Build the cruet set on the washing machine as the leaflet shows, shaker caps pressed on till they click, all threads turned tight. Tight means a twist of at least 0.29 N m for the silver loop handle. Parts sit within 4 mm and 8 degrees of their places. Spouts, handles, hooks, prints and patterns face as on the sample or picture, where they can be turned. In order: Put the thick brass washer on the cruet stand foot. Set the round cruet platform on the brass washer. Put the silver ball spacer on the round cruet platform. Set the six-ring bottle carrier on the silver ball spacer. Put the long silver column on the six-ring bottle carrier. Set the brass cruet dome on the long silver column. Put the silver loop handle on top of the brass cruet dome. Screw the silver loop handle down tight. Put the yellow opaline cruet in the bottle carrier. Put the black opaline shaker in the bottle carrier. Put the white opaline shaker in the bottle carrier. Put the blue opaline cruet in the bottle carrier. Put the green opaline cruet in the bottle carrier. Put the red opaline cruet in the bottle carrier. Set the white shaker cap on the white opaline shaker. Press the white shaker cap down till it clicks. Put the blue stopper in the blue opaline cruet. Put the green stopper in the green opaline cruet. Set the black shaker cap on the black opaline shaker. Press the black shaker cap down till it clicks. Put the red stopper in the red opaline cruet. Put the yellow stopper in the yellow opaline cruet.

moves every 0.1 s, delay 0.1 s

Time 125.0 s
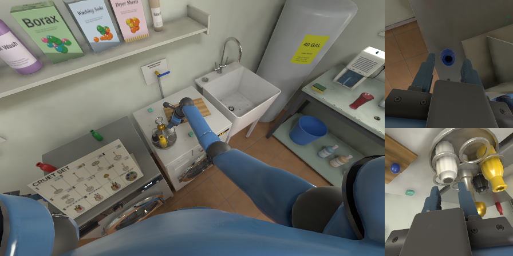C556 R462685384450587507486499401033e524627308 L307694280495591540599500512048e389634247

R503476499 L500516502
R502482499 L500513502
R501488500 L500509501500500500460
R500494500 L500504500500500499460
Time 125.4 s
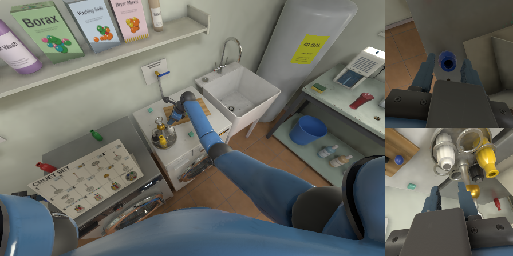C556 R463676383450587507486499401033e525628307 L307701281495591540599500512048e388634247

L500501500500500500460
R500500499
L501500500500500500465
L500499499
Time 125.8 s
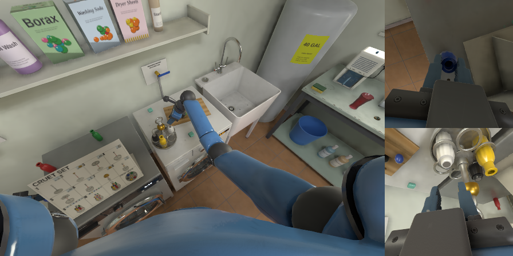C556 R463675383450587507486499401033e525628307 L307701281495591540599500512026e388633247

hold
hold
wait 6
L500498500
L500491500
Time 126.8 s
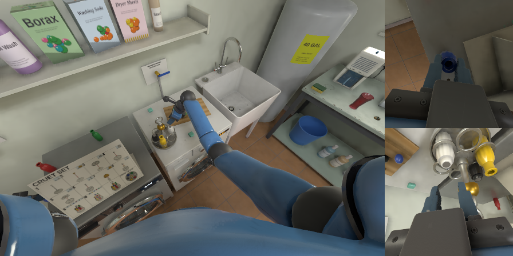C556 R463675383450587507486499401033e525628307 L307701281495592540599500512026e388633247

L498484502
L492482509501500499500
L485481519501502498500
L487481534500505498500
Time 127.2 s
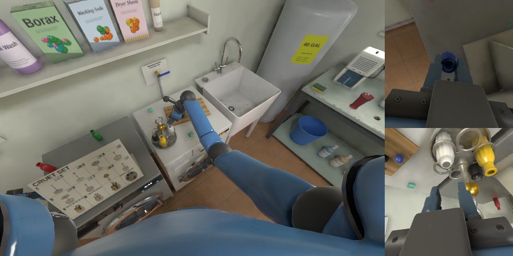C556 R463675383450587507486499401033e525628307 L304695284496591541599499512026e386632248

L493482548500509499500
L505485555500512500500
L516486557500514500500
L526489555500516500500
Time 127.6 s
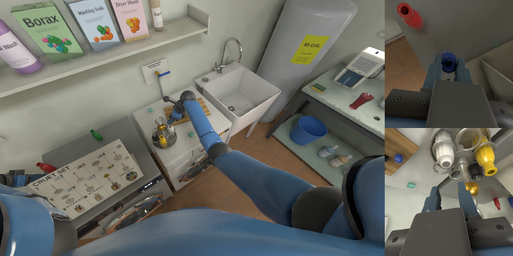C556 R463675383450587507486499401033e526628307 L304688305504591540600497497026e378621258

L532491552500517500500
L536493550500517500500
L538493548501517500500
L541494545501518500500
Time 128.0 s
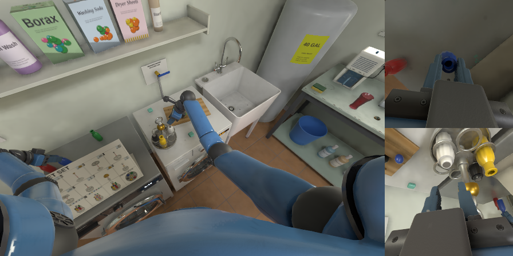C556 R463675383450587507486499401033e525628307 L317685328514592538596497471026e380619270

L543495544500518500500
L545494542500518500500
L547493540501518500500
L549494537501518500500
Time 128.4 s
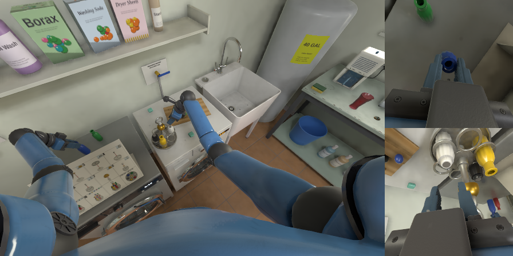C556 R463675383450587507486499401033e526628307 L337683348523592533584498446026e386619280

L550494535500518500500
L552494532500518500500
L553493530501518500500
L555493527501518500500
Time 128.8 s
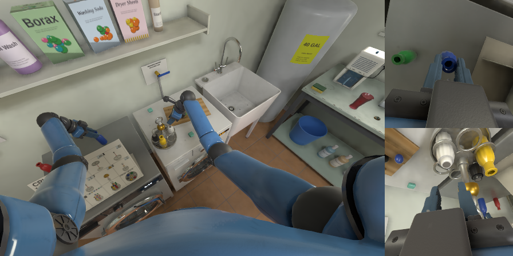C556 R463675383450587507486499401033e525628307 L359680363531592525566498425026e395620290

L556493525500518500500
L557494522500518500500
L558494519501518500500
L559494516501518500500
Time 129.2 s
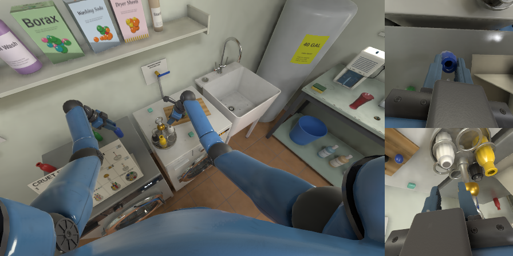C556 R463675383450587507486499401033e525628307 L384678374537592516543499410026e405621297

L560493514500518499500
L560493511500519499500
L559493508501519500500
L558494505501518500500
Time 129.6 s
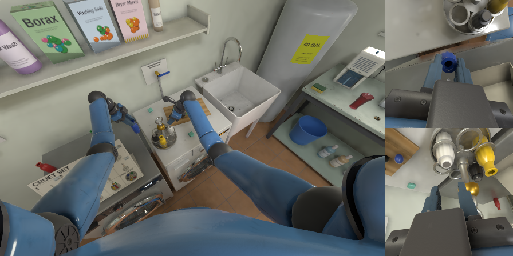C556 R463675383450587507486499401033e525628307 L411675380540592505515499401026e416622303

L554494503500516499500
L546496500500514499500
L536499499500511500500
L523503498500507500500
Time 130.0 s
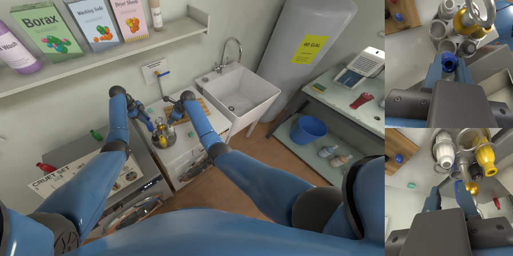C556 R463675383450587506486499401033e525628307 L433674381540591496492500400026e427623306

L512506499500504499500
hold
hold
L500499500
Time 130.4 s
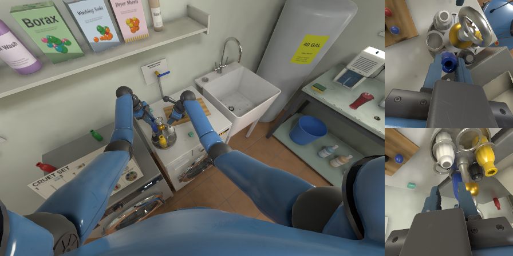C556 R463675383450587507486499401033e525628307 L438676381541591494486500401026e430623306

hold
hold
L500499499
L500501499
L499505499501501501500
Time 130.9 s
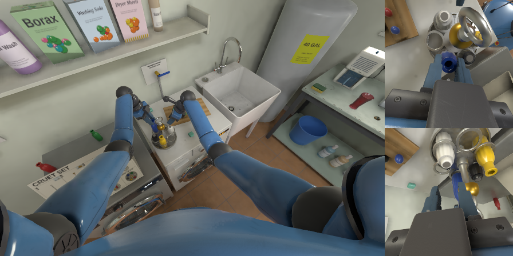C556 R463675383450587506486499401033e525628307 L438676381541591494486500401026e430623306

L500510499
L500513499
L500516499
L500521500
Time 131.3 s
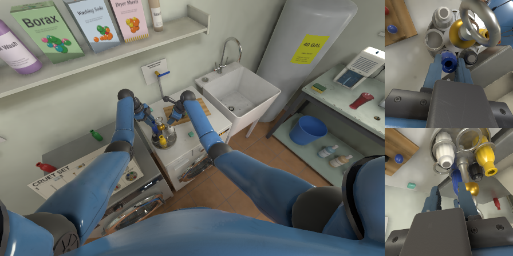C556 R463675383450587507486499401033e525628307 L438681381540592495486500401026e430623306

L500521500
L500515500
L500508500500500501510
hold
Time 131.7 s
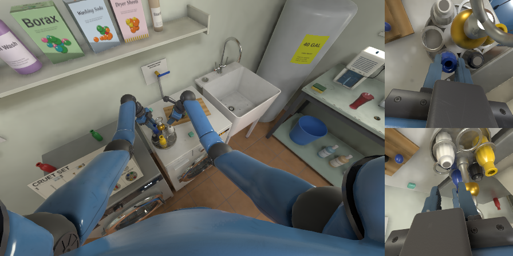C556 R463675383450587507486499401033e525628307 L438689381540592494486500401026e430622307

hold
hold
L500500499
hold
hold
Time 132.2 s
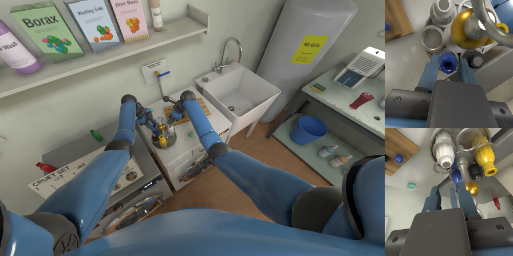C556 R463675383450587507486499401033e525628307 L438689381539592494485500401036e430622307

L500500500
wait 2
R506499504500501500500 L498491500
R513500508500503500500 L496482500
R524500514500505500500 L494475501500499500500
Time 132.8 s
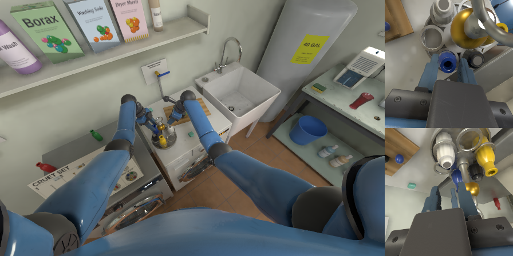C556 R464675384450587507485499401033e526628307 L437688381539592494485500401036e430622307

R534500519500507500500 L490471502500497500513
R540499521500508500500 L480476504499490501500
R542499521500508500500 L469485505499481503500
R537500517500508499500 L459490506499474505500
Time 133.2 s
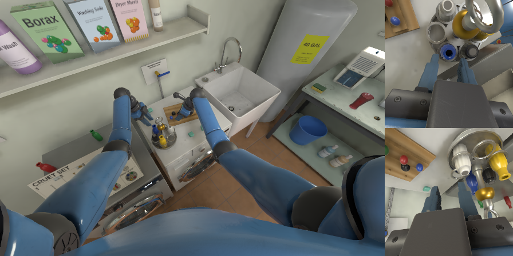C556 R477675392451587511476499403033e531628309 L432677382539592497493500400038e428622306

R529500513500506499500 L452493505498470505500
R520500508501504500500 L449493503498468504500
R513499505501503500500 L449492502499468503500
R507499502 L449492500500468503500
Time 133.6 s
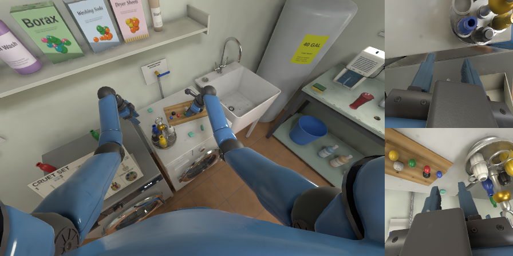C556 R491675398453587516467500406033e537628311 L412673384531595510536498407049e421623303

L449492497500468503500
L449491495501468503500
L449490494501468502500
L449489492502468501500
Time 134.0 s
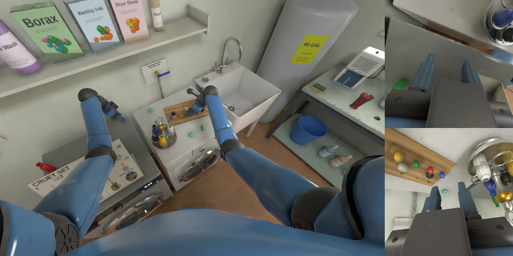C556 R493675399453587517466500406033e538628311 L389670383519596523576500435049e414624299

L449488489503468501500
L449488486503467500500
L449488485503468500500
L451488484504469500500
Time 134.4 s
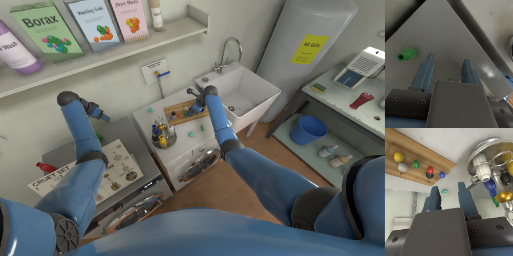C556 R493675399453587517466500406033e538628311 L366665378504595532598502480049e407625294

L455487483505471500500
L463489483505476500500
L471491486504481500500
L480494490503486499500
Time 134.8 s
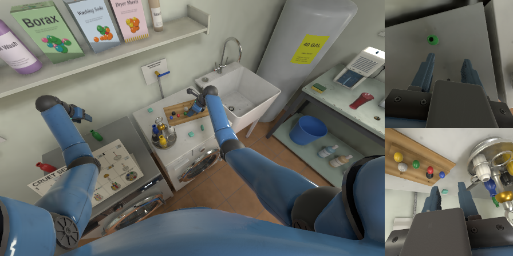C556 R493675399453587517466500406033e538628311 L347659371490592537597502523049e402626290

L487496493502491500500
L494498496
L499499499500499500500
hold
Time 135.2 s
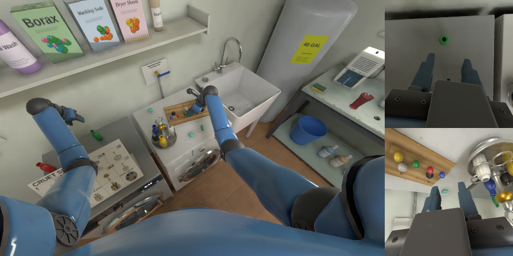C556 R493675399453587517466500406033e538628311 L340658368484591538593500537049e401626288

hold
R500500500 L500500500
R500504500e500504501 L500504500e500504500
R500511500e500512500 L500511500e500512500
R500519499e500519500 L501519500e500519500
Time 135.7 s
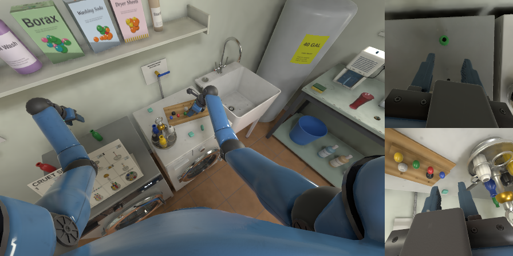C556 R493675399453587517466500406033e538628311 L340658368484591538593500538049e401626288

R500525500e500521500 L500525500e501522499
R500525500e500520500 L500525500e501522499
R500522500e500519500 L500522500e500520500
R500519500e500519500 L500518500e500519500
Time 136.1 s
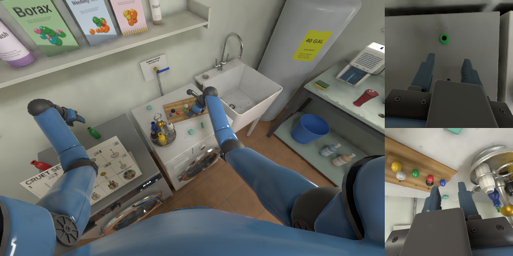C556 R493676399453587517466500406033e538628311 L340659368485591538593500537049e401626288

R500517499e500519500 L500517499e500519500
R500516499e500519500 L500517500e500519500
R500517500e500519500 L500517500e500519501
R500513500e500519501 L500512500e499518501
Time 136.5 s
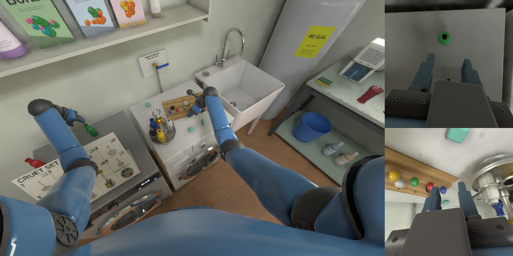C556 R493676399453587517466500406033e538628311 L340659368484591538593500537049e401626288

Re500511501 L500505500e499510501
hold
hold
R501501499
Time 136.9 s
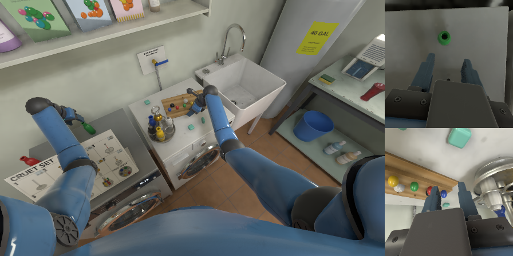C556 R493674399453587517466500406033e538628311 L340657368484591538593500537049e401626288

hold
L500501501
L496504505
L491508511
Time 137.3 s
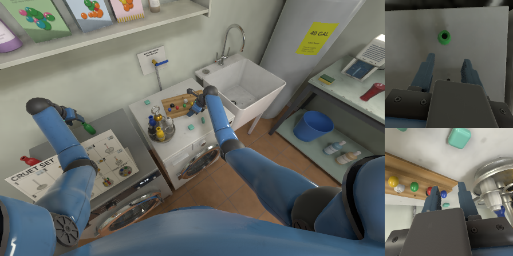C556 R493675399453587517466500406033e538628311 L340658368484591538593500537049e401626288

L486512517
L484515521
L487513517
L491509511
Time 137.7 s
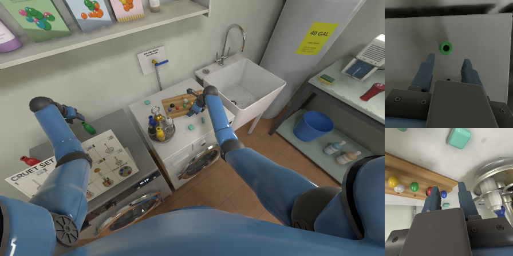C556 R493675399453587517466500406033e538628311 L335663375485591538593500538049e396618293

L496504505
hold
hold
hold
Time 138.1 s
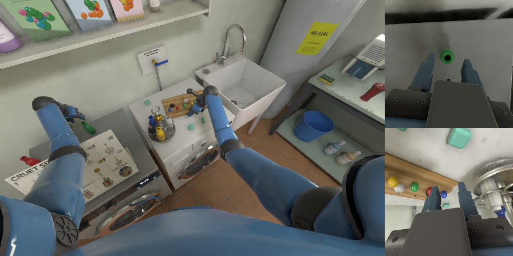C556 R493675399453587517466500406033e538628311 L332666378485591538593500537049e394614296

L500505500
L499511501
L499517502
L499520502499500500500
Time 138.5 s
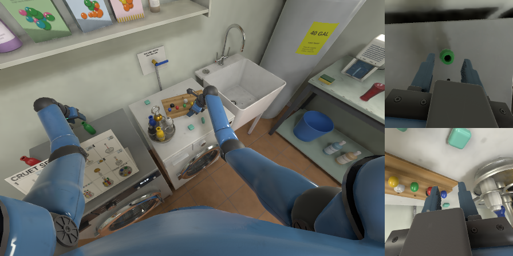C556 R493675399453587517466500406033e538628311 L332668378485591538593500537049e394614296

L499519502
L499516501
L500512501
L500508501500500500460
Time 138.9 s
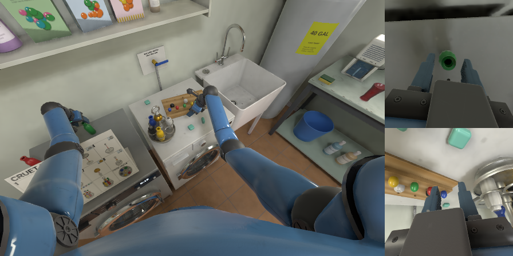C556 R493675399453587517466500406033e538628311 L332676379485592537593500537049e393610298

L500504500500500500460
L500501499500500500460
L500500499500500500460
L500500500500500500473
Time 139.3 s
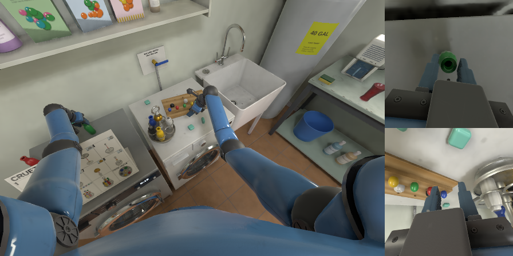C556 R493675399453587517466500406033e538628311 L332679379485592537593500537027e392609299

hold
L500498500
L501493501500501500500
L505486503500503500500
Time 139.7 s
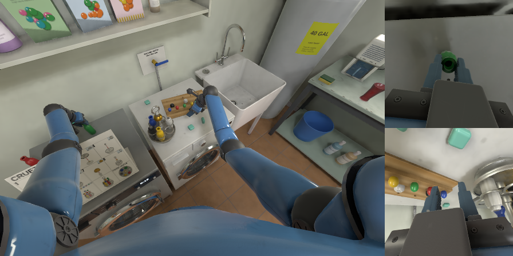C556 R493675399453587517466500406033e538628311 L332679379485592537593500537026e392609299

L515483508499509501500
L527482514498515501500
L540484520497521501500
L549485523496527501500
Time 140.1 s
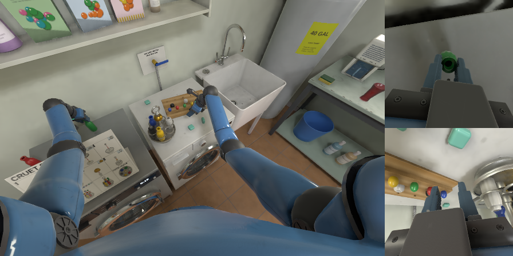C556 R493675399453587517466500406033e538628311 L338672383489592537597502525026e395611300

L554486523496530501500
L555486521497530501500
L555485518498530501500
L555484515498531501500
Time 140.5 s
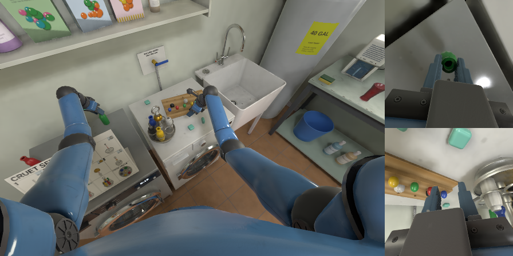C556 R493675399453587517466500406033e538628311 L361666393503594533598504482026e402609305

L556484513498531501500
L556484511499530501500
L555485508500531501500
L554485505500531500500
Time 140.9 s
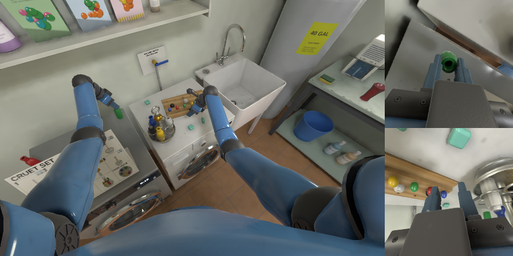C556 R493675399453587517466500406033e538628311 L385660399515595527579505439026e411608311

L554484503500530499500
L553483501500530499500
L553483498501531499500
L552484496501531499500
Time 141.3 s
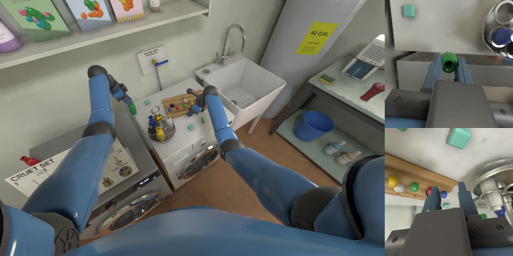C556 R493675399453587517466500406033e538628311 L409653401526595517542504410026e419606316

L551486493501530498500
L549489489500530498500
L546495485499529497500
L542500482497526496500
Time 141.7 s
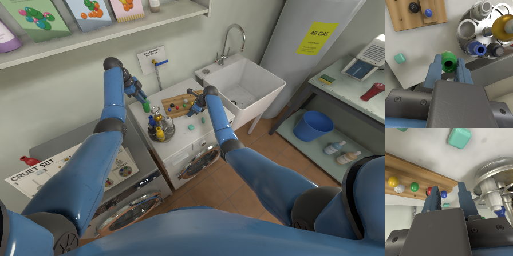C556 R493675399453587517466500406033e538628311 L432647398533594504497505400026e428605319

L534507481496521496500
L525512482496516497500
L514513488497509498500
L506510494498504499500
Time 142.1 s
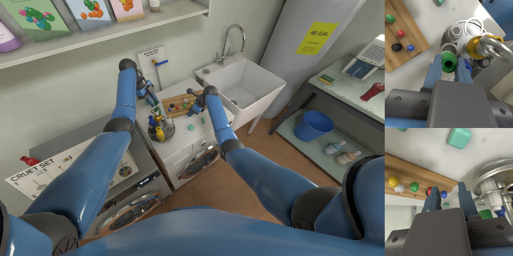C556 R493675399453587517466500406033e537628311 L447650391536592487464501407026e435606319

L502505498
L500501500
hold
hold
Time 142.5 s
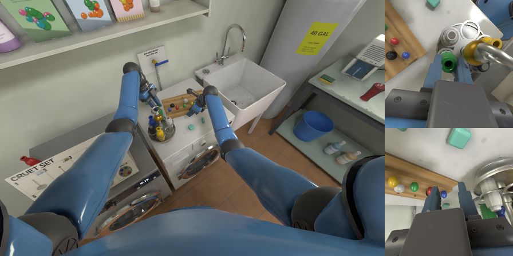C556 R493675399453587517466500406033e538628311 L449653389537592484461500408026e436606319

L500503499500500499500
L501507499
L500511499
L500514500
